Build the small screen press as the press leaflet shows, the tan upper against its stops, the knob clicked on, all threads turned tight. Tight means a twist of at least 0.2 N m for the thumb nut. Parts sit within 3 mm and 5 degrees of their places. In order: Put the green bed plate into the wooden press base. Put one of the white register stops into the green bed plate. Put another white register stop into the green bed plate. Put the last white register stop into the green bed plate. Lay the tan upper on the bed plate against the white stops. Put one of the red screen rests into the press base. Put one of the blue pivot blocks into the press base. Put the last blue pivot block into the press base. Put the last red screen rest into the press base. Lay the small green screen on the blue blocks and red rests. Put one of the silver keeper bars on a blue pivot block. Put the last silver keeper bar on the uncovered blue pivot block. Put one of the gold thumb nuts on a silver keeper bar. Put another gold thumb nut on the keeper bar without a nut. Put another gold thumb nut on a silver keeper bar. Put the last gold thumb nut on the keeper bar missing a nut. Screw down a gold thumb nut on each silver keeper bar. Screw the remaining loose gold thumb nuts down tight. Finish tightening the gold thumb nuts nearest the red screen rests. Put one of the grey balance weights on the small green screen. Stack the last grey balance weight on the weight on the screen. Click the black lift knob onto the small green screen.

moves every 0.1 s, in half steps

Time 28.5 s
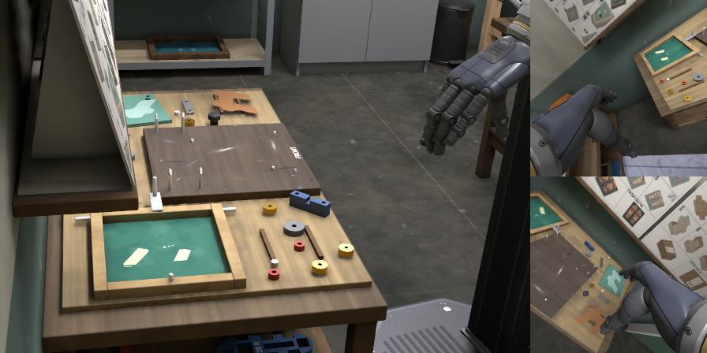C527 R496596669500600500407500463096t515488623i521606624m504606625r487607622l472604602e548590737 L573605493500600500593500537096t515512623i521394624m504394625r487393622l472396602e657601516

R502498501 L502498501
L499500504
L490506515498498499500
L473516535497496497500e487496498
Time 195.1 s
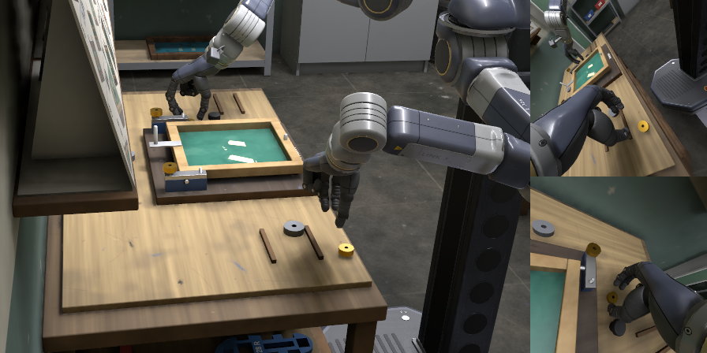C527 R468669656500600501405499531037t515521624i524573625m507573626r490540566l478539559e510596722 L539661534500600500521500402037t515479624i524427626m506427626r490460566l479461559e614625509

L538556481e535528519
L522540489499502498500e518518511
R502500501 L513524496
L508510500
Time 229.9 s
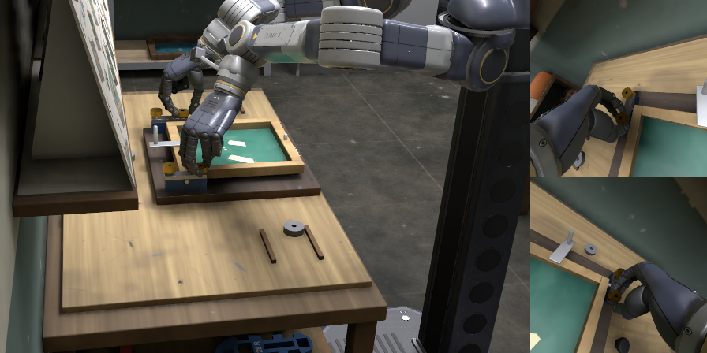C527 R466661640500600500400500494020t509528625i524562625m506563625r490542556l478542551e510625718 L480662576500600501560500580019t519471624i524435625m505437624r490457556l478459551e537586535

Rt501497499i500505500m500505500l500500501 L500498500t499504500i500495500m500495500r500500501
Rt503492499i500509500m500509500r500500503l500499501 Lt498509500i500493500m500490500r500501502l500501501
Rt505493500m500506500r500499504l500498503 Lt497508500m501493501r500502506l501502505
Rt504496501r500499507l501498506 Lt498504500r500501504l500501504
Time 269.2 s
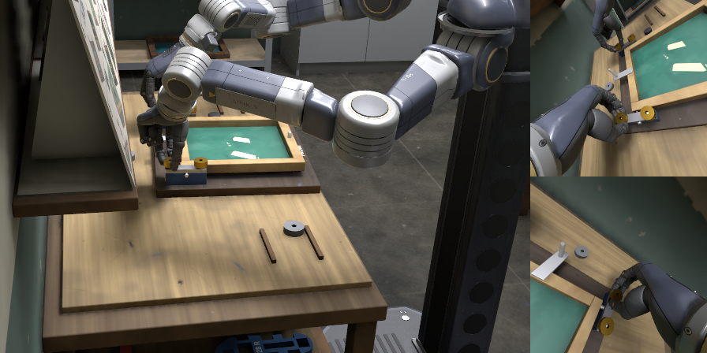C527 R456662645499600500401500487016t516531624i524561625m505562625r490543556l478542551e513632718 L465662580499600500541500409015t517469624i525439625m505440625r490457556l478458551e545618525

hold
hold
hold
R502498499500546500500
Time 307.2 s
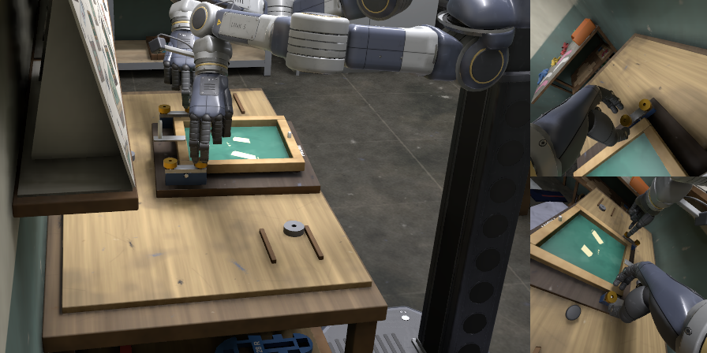C527 R470657647500600500503500400036t514522624i524573625m506572625r490540566l479539559e517633722 L479657582500600500498500600036t516479624i523428625m506427625r490460566l478461559e527593551

hold
L502500499
hold
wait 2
R502510499t501503500i500498500m500498500 L504508499t500497500m500501500
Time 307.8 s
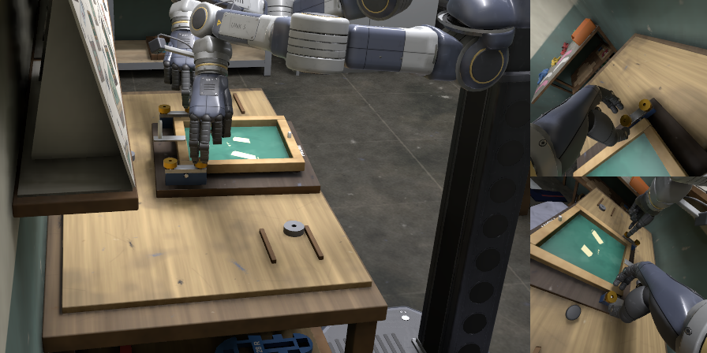C527 R470657647500600500503500400036t514522624i524572625m506572625r490540566l479539559e517633722 L479657582500600500498500600036t516479624i523428625m506427625r490460566l478461559e527593550

R502520499t501510498i499495499m500495498r500500498l500500499 L504518499t500488498i500505500m500505499r500500499l500500499e496502507
R502522499t501504500i500498500m500498500r500500499l500499500 L502522499t500497500i500501500m500501500r500500501l501500500e496496509
R502516499t501510498i499495499m500495499r500500498l500500498 L501516502502498499500t501488497i500507499m500506499r500500498l501500499e498492509
R502508499t500495501i500501500m500501501r500500501l500500501 L502508499t499505501i501500500m500500501r500500501l500500501
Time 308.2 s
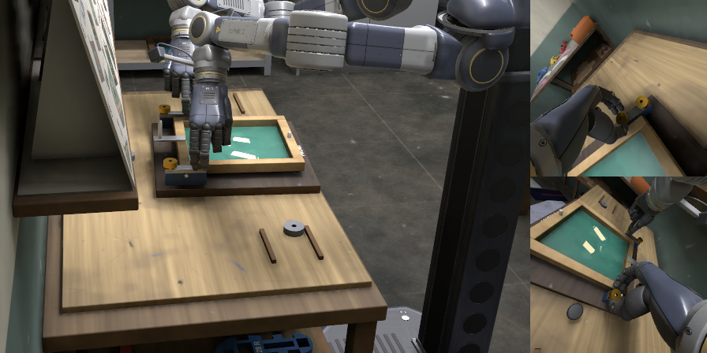C527 R470662647500600500503500400024t516529623i523568625m506568625r490540565l479539558e518636722 L479662582500600500497500600022t516470623i523432625m506432624r490460565l479461559e527593552

L502502499500500500500
Rt499493502 Lt499508502i500497501
Rt499498500 L503498497t500503500
hold
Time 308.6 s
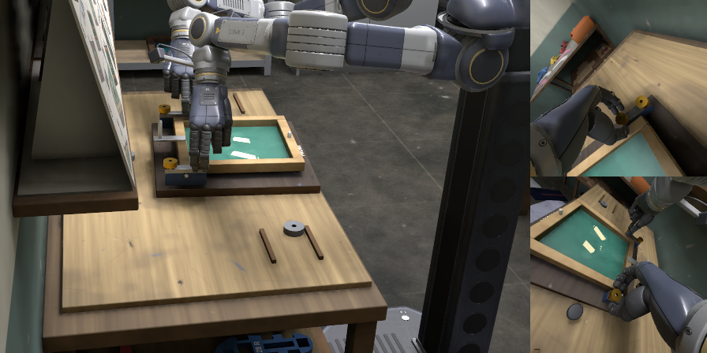C527 R469662647500600500503500400032t515523625i523570625m506570625r490540566l478539560e518636722 L479662582501600500497500600032t515477624i524430626m506431625r490460566l478461560e527593552

Lt500499500
Rt500505500i500497500m500496500 Lt500495500i500505500m500504500
R503498497500502500500m500495500 Li500506500m500505500
Ri500497500m500495500 L503500497501502502500t500495500i500506500m500505500e501490502
R503498497500504500500t500499500i500497500m500495500 L503500497501504502500t500496500i500506500m500505500e502482501
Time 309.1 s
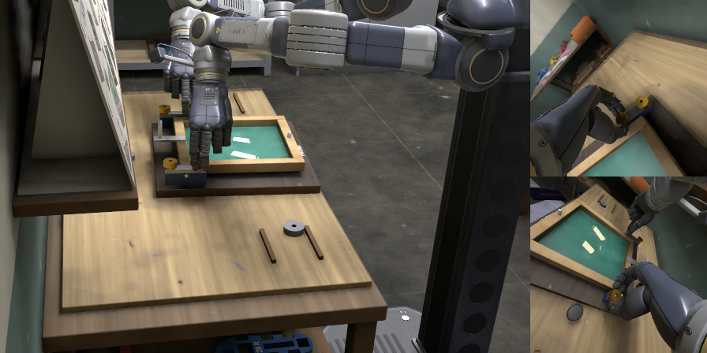C527 R470662647500600500502500400024t515527624i523567625m506565625r490540566l478539560e518636722 L479662582500600500498500600022t515473624i524435626m506435625r490460566l478461560e527592552

R504498499500506500500i500497501m500495500 L503498497500506500500t500501500i500506500m500505500e502486501
R502500499500514500500i500497501m500495500 L503498497500514500500m500503500e503490497
R502500499500526500500i500495500m500500499 L502500499500526500500t501487497i499505498m500504498r500500499l501500499
R502498499500544500500i500494499m500500499 L502500501500546500500t502474492i498509496m499508496r500500497l501500497
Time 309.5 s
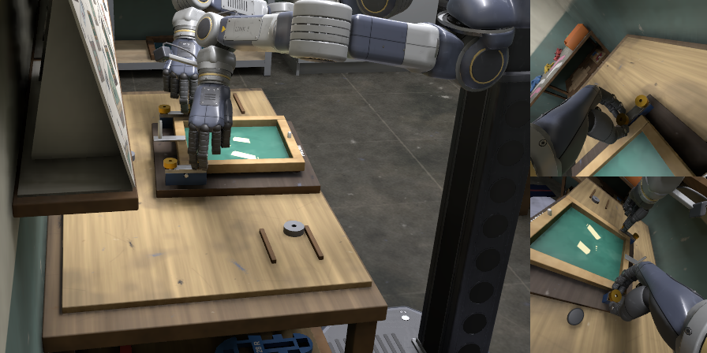C527 R470662646500600500490500400022t515525624i523563626m506562626r490540566l478539560e520637724 L479662582500600500509500600019t516473625i524439626m506439625r490460566l479461560e528589550

R502498501500562500500i500494500e523510521 L504498499500562500500t503466487i497514494m499512494e521478465
R502498499500568500500t501506499i500497499m500497499 L503498497500568500500t501469487r500500497l501500497
R502498499500564500500t502516496i499493497m500492497r500500498l500500498 L501498498501564502500t499469487i498518493m500512494r500500497l500500498
R500498500500540500500t503526492i497488495m499487495r500500497l501500497 L499498498501540502500t498470488i498519493m500510495r500500497l500500498
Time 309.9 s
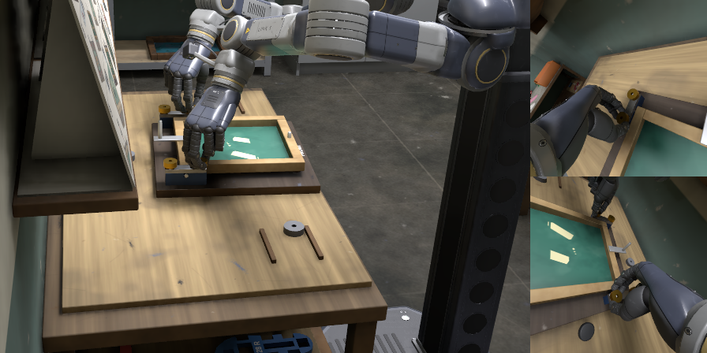C527 R470662646501600500446500416019t514528624i524560625m506563625r490540566l478539559e524640727 L480662582500600500554500584015t519469624i523437626m505442624r490460562l479461556e534585542

R498498501500514500500t503522493i498490496m499488495r500500497 Lr500500497l500500498
Rr500500497l501501497 L498498501500502500500
Rt504524492i498489496m500488495r500500497 Lt496470487m500508496r500499497l500499498
Rt505529489i497488495m500485493r500500497l500500498 L498498501500508500500
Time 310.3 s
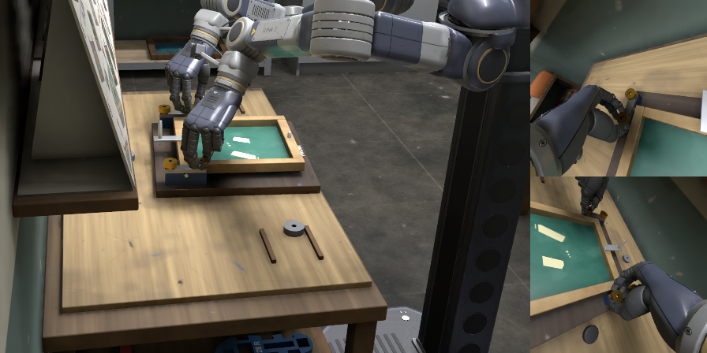C527 R470662646501600500441500419016t514529624i524559625m506562625r490540562l479540555e525640727 L480662582500600500559500581015t519470624i523437626m506442624r490460559l479460554e534584540

Rr500500497l500500498 L498498501500542500500
Rt504528489l500500498 L499498502501574502500t496470488r499499498l500499498
Rr500501497l500501498 L499498502501556502500
Lt495471488
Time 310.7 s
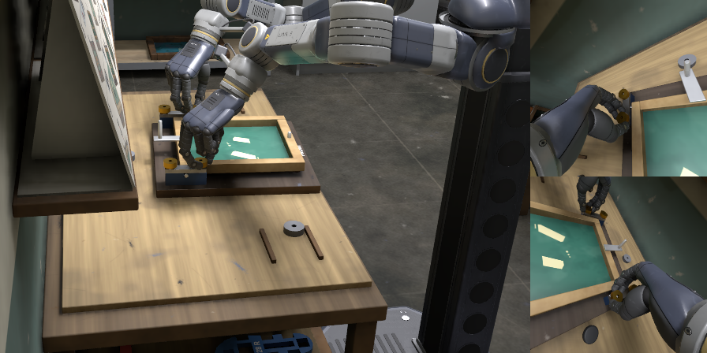C527 R470662646501600500441500420016t516529624i524558625m507562625r490540558l479540553e525640727 L480662582500600500584500554014t519469624i524437626m505442624r490458557l478459551e540584532

L499496502500504500500t494471488r500498499l500499499
Rt502527489r499501499l500501498
hold
Rt501521493i498491497m499489495r500501499l500500499 Lt495478492i498515495m500506497
R499498502t500507498i499497499m500496498r501500500l500500501 L499498502t498492498i499505499m500502499
R499498504501498502500t500499500i500501500m500501500 L499498502500498500500t500501500i500499500m500499500r500501500
